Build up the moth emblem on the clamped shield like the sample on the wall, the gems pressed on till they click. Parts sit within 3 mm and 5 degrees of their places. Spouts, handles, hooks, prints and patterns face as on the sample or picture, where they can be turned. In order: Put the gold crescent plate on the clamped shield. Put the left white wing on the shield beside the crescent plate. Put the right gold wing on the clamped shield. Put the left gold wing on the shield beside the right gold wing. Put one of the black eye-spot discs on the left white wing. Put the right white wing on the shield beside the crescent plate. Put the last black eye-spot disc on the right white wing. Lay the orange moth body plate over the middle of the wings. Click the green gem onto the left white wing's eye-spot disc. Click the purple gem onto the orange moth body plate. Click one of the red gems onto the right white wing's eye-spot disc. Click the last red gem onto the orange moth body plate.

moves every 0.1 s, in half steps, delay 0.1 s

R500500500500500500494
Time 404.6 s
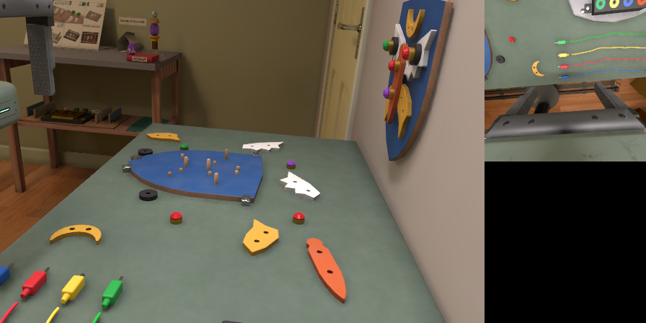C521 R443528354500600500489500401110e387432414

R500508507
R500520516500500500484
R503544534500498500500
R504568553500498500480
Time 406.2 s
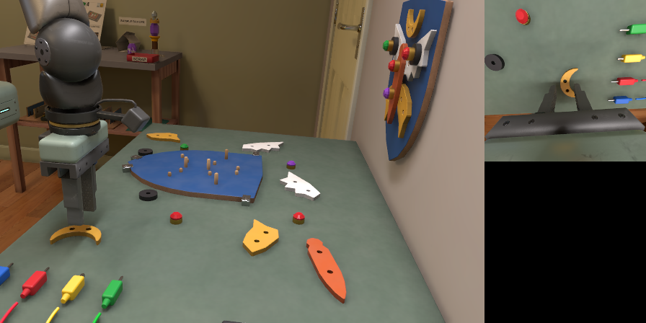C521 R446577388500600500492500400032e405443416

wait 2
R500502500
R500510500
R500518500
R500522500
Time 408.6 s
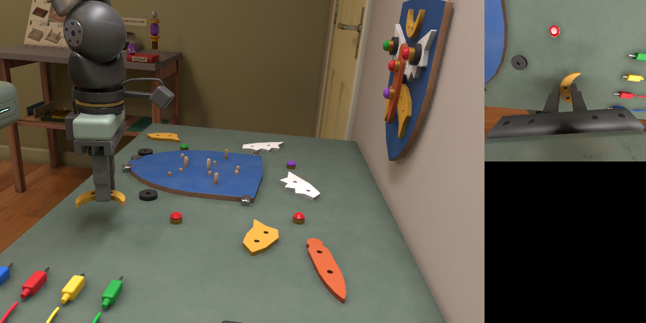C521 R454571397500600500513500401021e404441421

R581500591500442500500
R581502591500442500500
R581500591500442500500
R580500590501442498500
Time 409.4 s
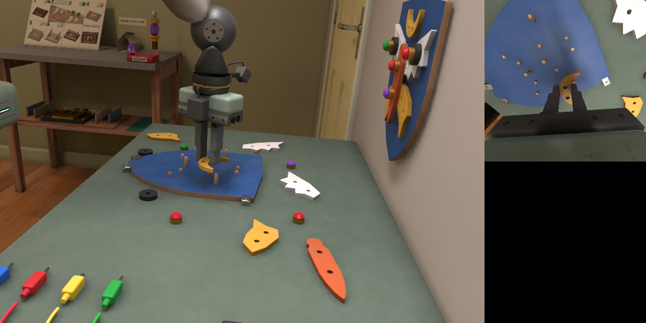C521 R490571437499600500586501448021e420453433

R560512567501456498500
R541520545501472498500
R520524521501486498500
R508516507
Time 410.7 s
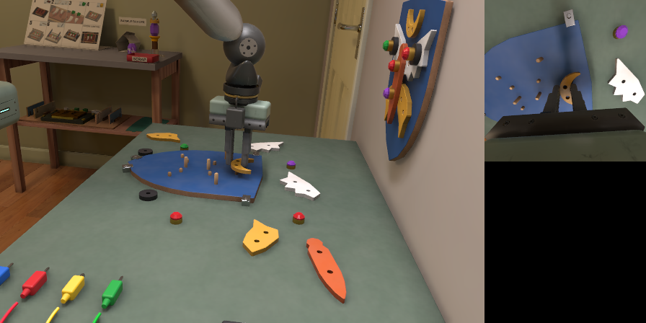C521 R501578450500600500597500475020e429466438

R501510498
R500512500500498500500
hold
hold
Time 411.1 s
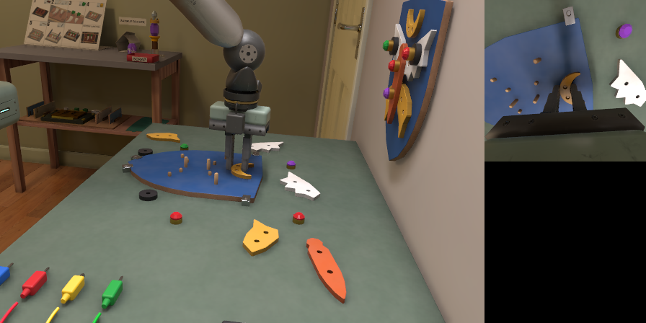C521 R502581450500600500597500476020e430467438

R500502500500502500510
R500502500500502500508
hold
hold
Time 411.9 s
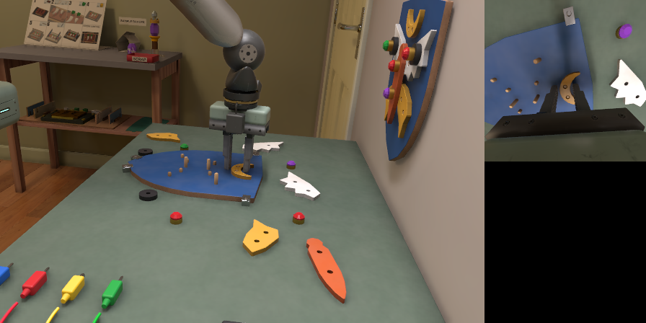C521 R502579450500600500597500476028e430466438

R549458482497464501516
R579476472497440501500
R600494463497424501511
R596508463496428500500
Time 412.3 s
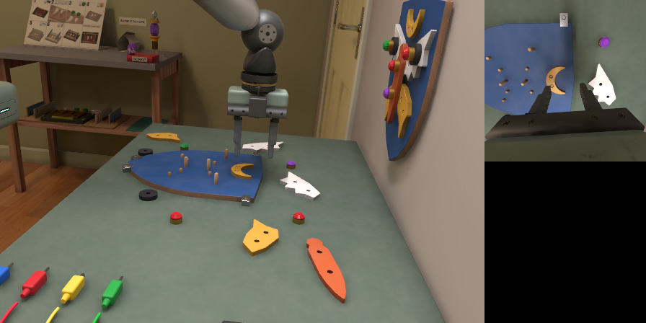C521 R512571446501600499600500504054e432471435

R580516470497438498500
R553524480498456499500
R530532488498478499500
R514524496498492499500
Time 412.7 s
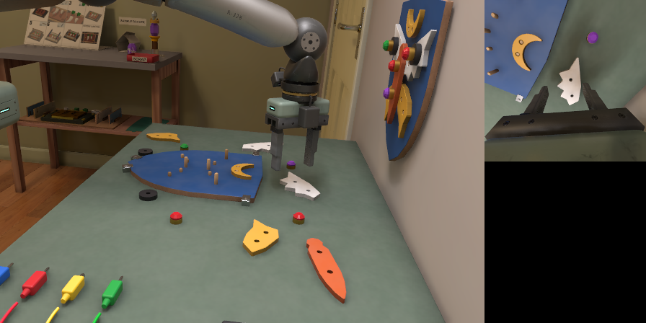C521 R529574439501600497588501548065e440496437

R504510500498496499503
hold
hold
hold
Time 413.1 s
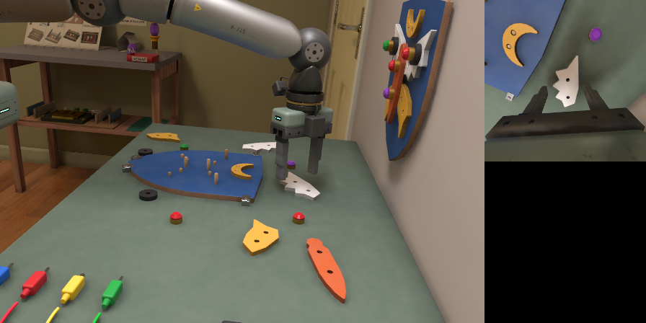C521 R530577439501600496586501552068e441501438

hold
R501508498
R501518498
R503522499501502498500
R503520499
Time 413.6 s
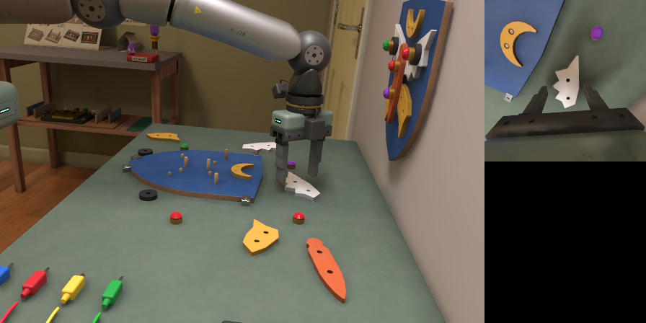C521 R531579438501600496586501552068e441503438

R500518500
R500514500
R500506500
hold
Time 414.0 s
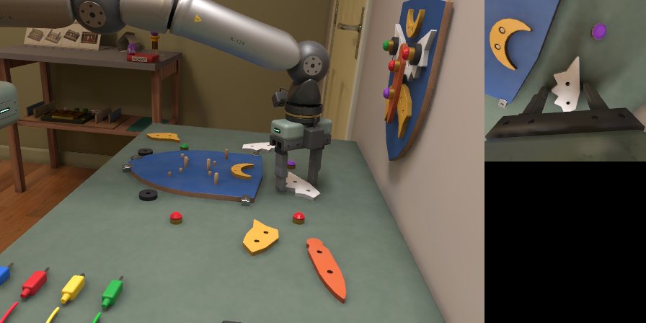C521 R531583438502600497586500551068e441505438

R500500500502500501460
R500500500502500501460
R500500500500500500460
R500500500500500500490
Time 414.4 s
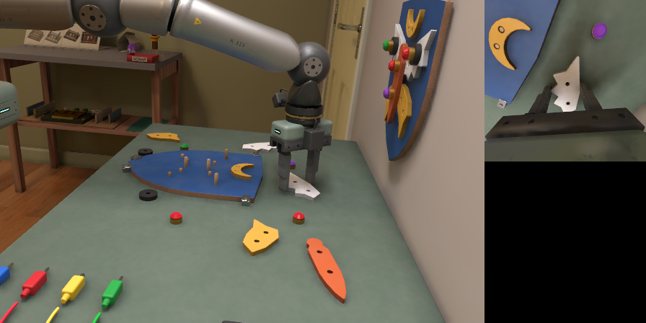C521 R531583438502600497586500551054e441506438

R500500500500500500490
R500500500500500500490
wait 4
R500482500500500500509
R496462502500502500500
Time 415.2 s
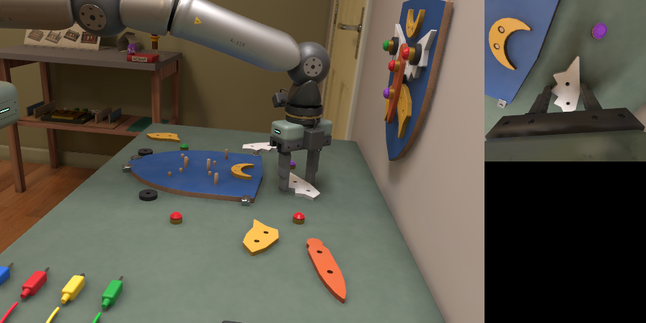C521 R531583438502600497586500551054e441506438

R481442512500514500500
R463436525500530500500
R438450543500548500500
R417476556500564500500
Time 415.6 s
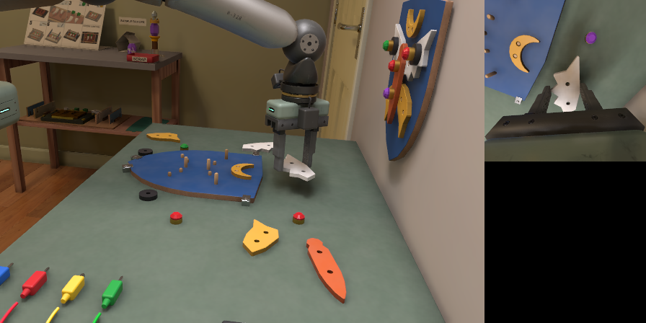C521 R527572441502600497591499541054e439490436

R402494566499574502500
R395498569501580503500
R402504566501576503500
R414506556501566503500
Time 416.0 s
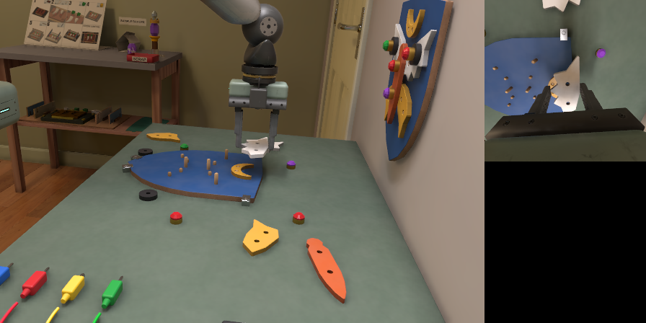C521 R507569455501600496599499488054e430465442

R440512539500546500500
R465518524500526500500
R484514512501512503500
hold
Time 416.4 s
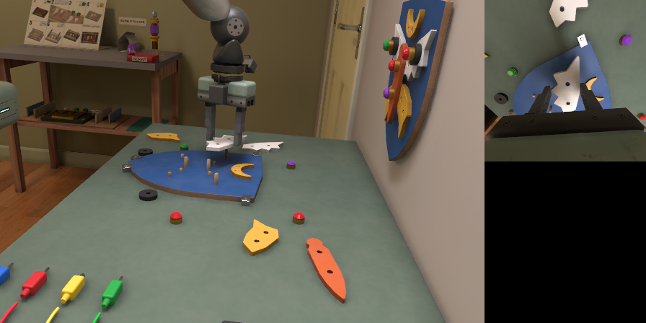C521 R493571464499600497588499453054e424457449

R500500500
hold
R500500500500500500504
R502504501
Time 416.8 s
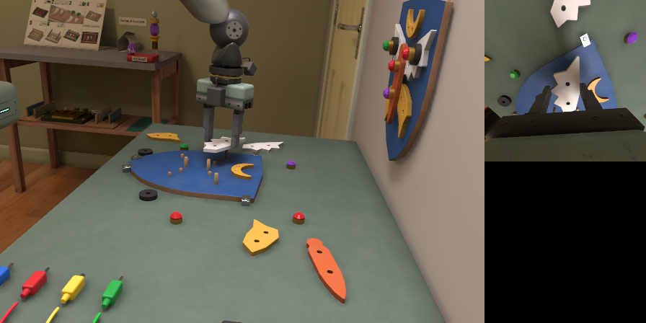C521 R493572464498600497588500452054e425457449

R502508501501500498500
R502510501
R500512500
R500514500
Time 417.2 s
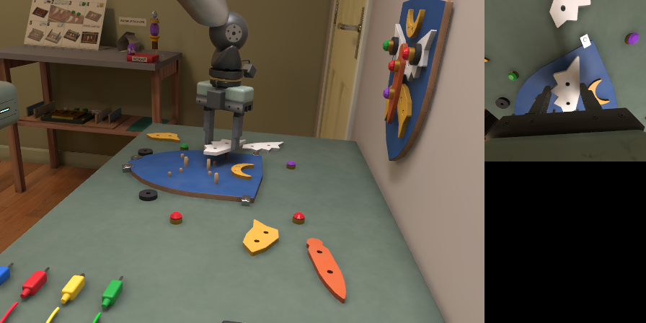C521 R493574465499600497588500452054e425458449

R500514500
R500514500
R500516500
R500516500
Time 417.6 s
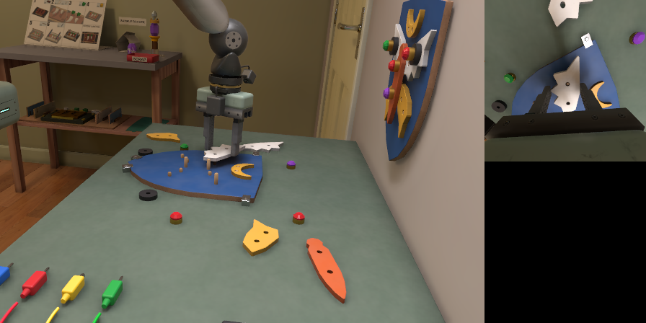C521 R493577464499600497588500452054e426460449

R500514500
R500512500
R500510500
R500506500
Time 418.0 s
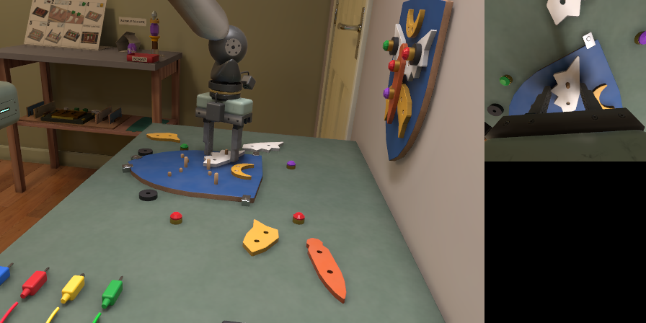C521 R493580464499600497588500452054e427462449

hold
hold
R500502500500500500510
R500502500500500500508
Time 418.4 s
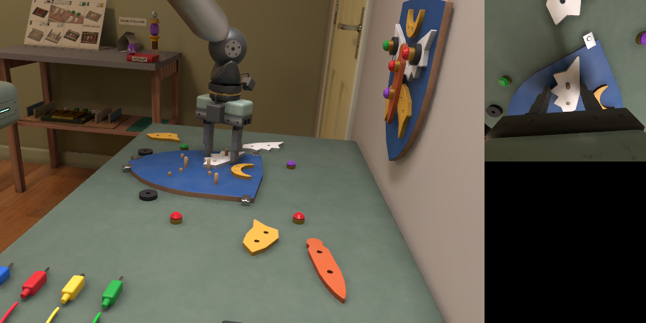C521 R493581464499600497588500452059e428462449

hold
hold
R500494500
R500480500
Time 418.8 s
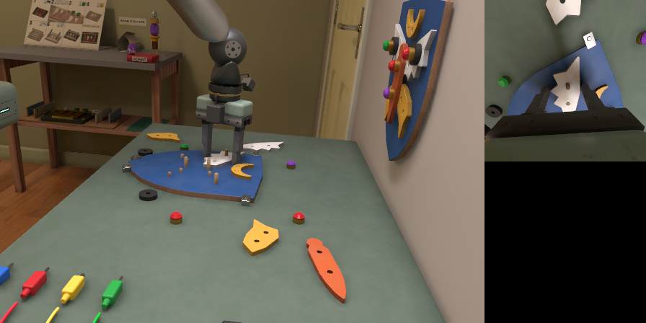C521 R493581464499600497588500452062e428462449

R494466506500504500500
R483458520500514500500
R466460538500528500500
R445478558501544498500
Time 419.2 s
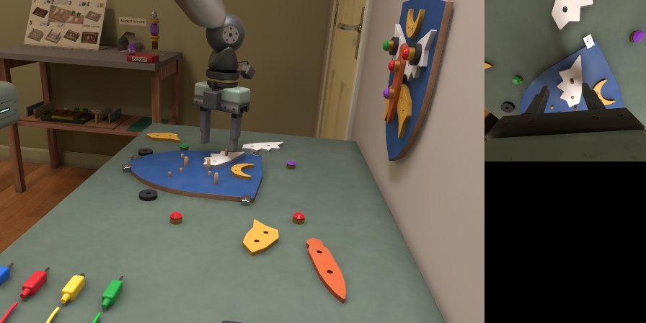C521 R490573468499600498584500445062e425458450

R430494577501556498497
R423500585502562501500
R422500587502564501500
R422500587501566498500
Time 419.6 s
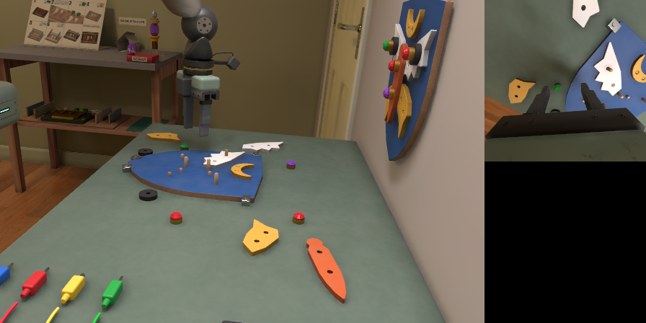C521 R475572484499600499553500415059e417449462

R425504581501562498500
R436512571501554498500
R451522553500540500500
R473526531500522500500
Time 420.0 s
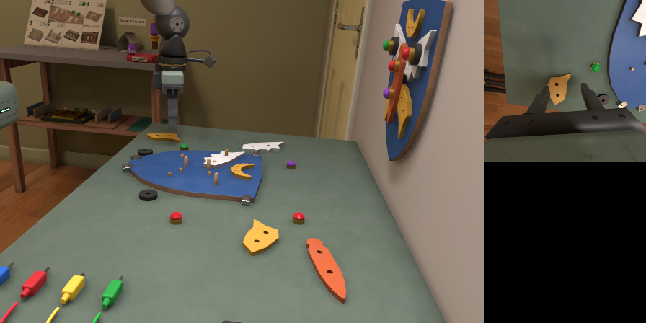C521 R460573501500600500512500401059e408445476

R489524512500510500500
R498514503
hold
hold
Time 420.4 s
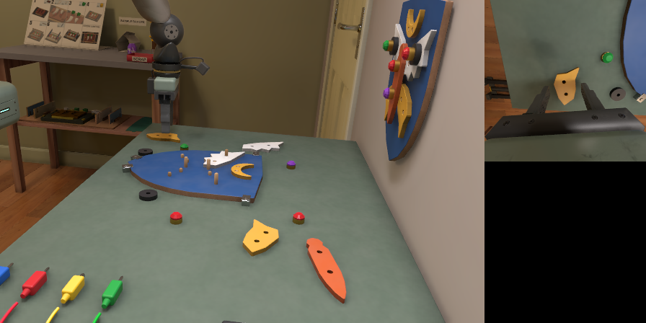C521 R458578504500600500505500400059e407447481

R500500500
R500504500
R500510500
R501518503
R501522503
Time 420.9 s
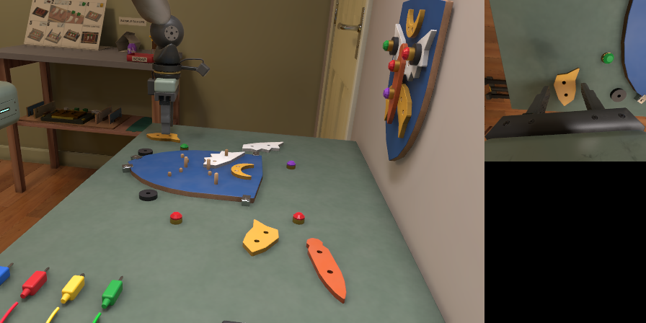C521 R458579504500600500505500400059e408448481

R500522500
R500516500
R500510500
hold
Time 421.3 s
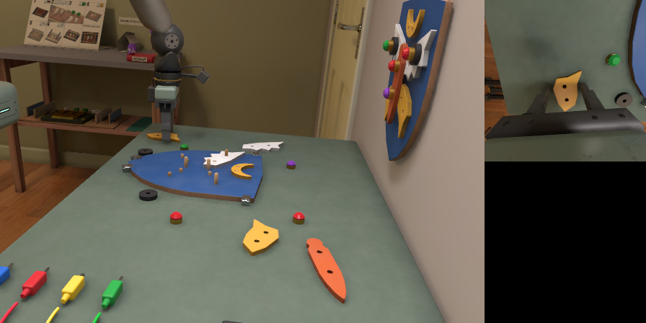C521 R458583504500600500505500400059e410450482

hold
R500500500500500500460
R500500500500500500460
R500500500500500500460
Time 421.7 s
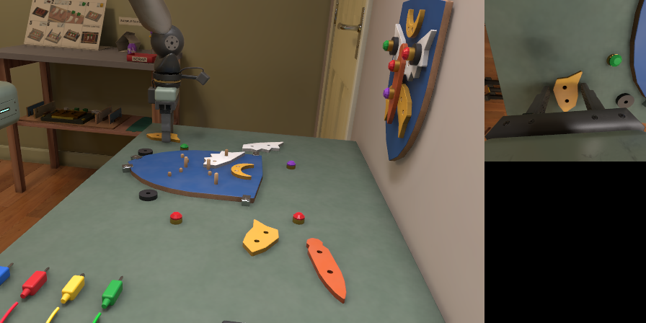C521 R458583504500600500505500400057e410451482

R500500500500500500490
R500500500500500500490
R500500500500500500490
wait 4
R500482500500500500509
R500464496500504500500
R502448480500520500500
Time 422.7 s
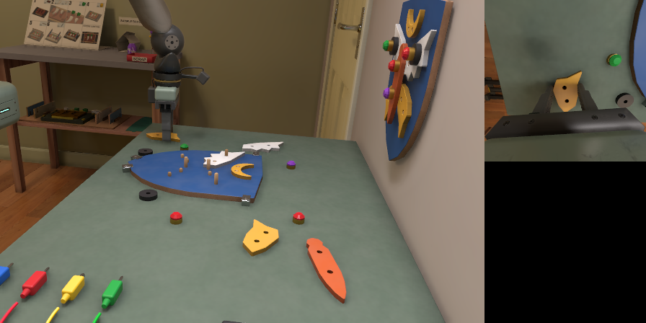C521 R458582504500600500505500400045e410450482

R507442460500542500500
R513456438500566500500
R517478419499584502500e488486489
R519494412500594500500e498494492
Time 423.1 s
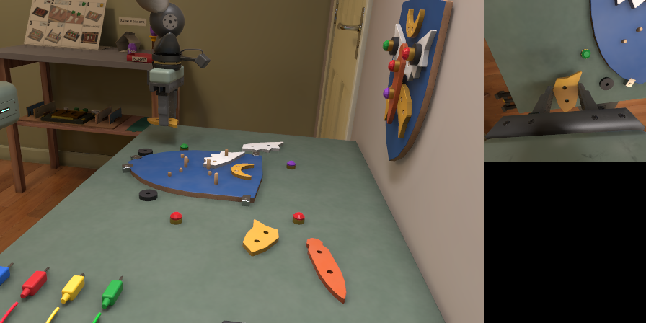C521 R459571496500600500475500403045e404443478

R517498411500596500500
R515500410500596500500
R517500411500594500500
R517500411498594499500
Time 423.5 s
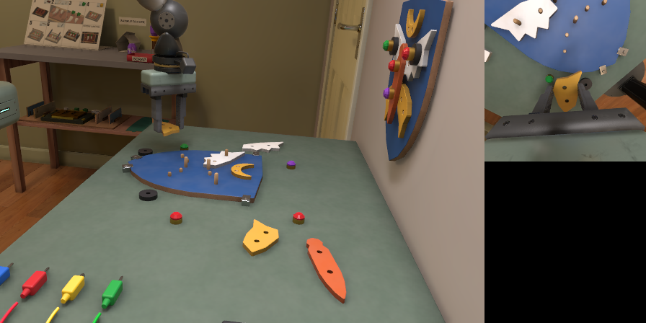C521 R463570476500600500417500444045e405442475

R517500411498594499500
R517500411500594500500
R517500411500594500500
R518504418500586500500
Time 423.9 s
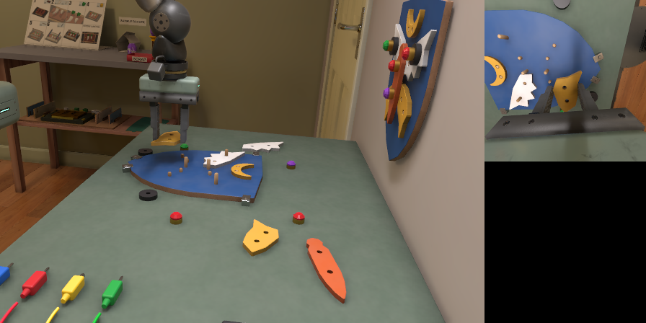C521 R467570456500600500401500513045e408444473

R512508431500574500500
R509512452498550499500
R505516475498528499500
R503512490500512500500
